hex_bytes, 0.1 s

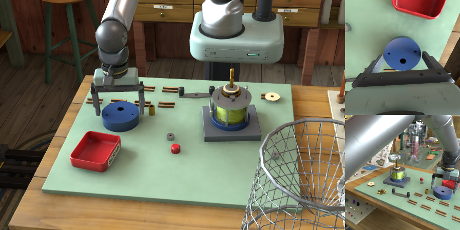R -169 803 1120, 0 100 0, -100 0 0, 109. Base. Camera 855, -2 59 80, 100 3 0

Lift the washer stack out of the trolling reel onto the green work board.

80879673B80080080002F800800800
